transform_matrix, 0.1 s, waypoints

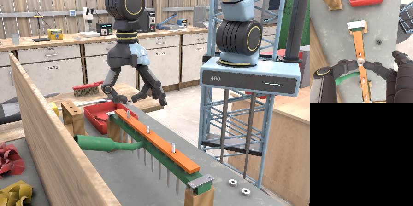R 529 -238 202, 0 1 -100, -71 71 1, 12, tips 0 -21 158, 30 95 176, 0 15 160, -30 95 176. Camera 1210 144 495, -85 -38 -36, -40 92 -1
matrix: -0.705 -0.709 -0.005 0.529 -0.709 0.705 0.005 -0.238 0.000 0.007 -1.000 0.202; gripper: 0.012; thumb: 0.000 -0.021 0.158; index: 0.030 0.095 0.176; middle: 0.000 0.015 0.160; ring: -0.030 0.095 0.176

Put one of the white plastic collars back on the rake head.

matrix: -0.706 -0.709 0.000 0.531 -0.709 0.706 -0.003 -0.241 0.002 -0.002 -1.000 0.199; gripper: 0.000; thumb: 0.000 -0.016 0.156; middle: 0.000 0.007 0.156
